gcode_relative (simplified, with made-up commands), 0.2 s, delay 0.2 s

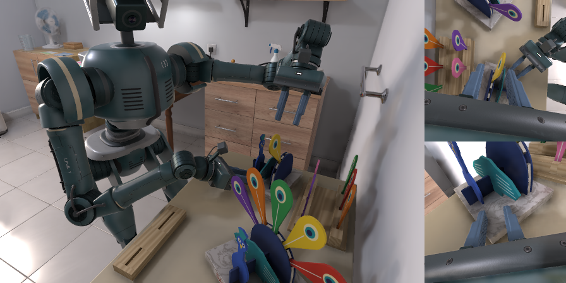R 417 119 34, 39 83 -40, 90 -43 0, 28. L 510 142 248, 6 -45 -89, -99 -13 0, 36. Base. Camera 797 -423 506, -61 63 -47, 71 70 1

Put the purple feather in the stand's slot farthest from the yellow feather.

T2 G91 G1 X30.1 Y-7.7 Z-23.9 A-2.7 B-0.4 C3.4 S36.2
